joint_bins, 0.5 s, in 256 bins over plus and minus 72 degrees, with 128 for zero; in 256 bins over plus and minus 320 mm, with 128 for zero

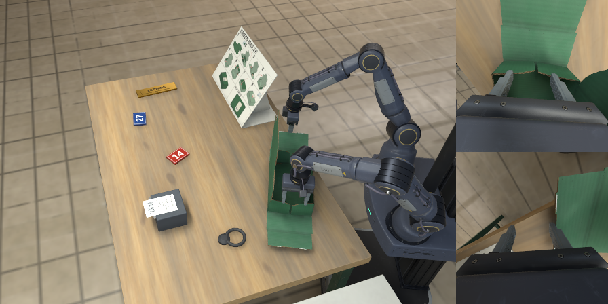R joints -1 33 -16 92 -22 53 2, 493 -336 39, 0 -11 -99, 2 99 -11, 63. L joints -2 37 19 91 -33 66 -55, 490 120 86, -1 1 -100, 100 -1 -1, 70. Torso joints 429. Base. Camera 687 1129 1350, 4 -70 -72, -100 -8 3

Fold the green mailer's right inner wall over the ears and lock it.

131 117 141 119 152 150 119 147 128 128 128 128 128 128 128 162 128 128 128 128
